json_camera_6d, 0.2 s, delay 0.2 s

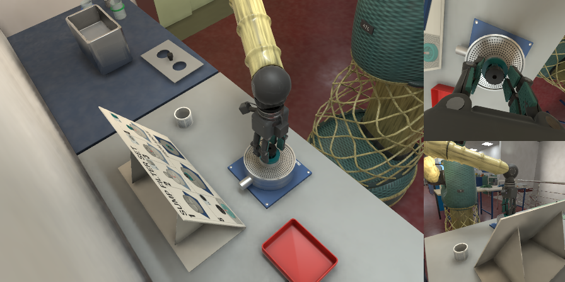R 158 18 921, 11 62 78, 77 -55 33, 50. Camera 875, -11 -61 -79
{"arm": {"position": [0.158, 0.018, 0.921], "rotation": [-0.632, -0.560, 0.536, 0.767, -0.553, 0.327], "gripper": 0.050}}

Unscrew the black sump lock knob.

{"arm": {"position": [0.159, 0.018, 0.921], "rotation": [0.164, -0.787, 0.595, 0.980, 0.062, -0.188], "gripper": 0.050}}
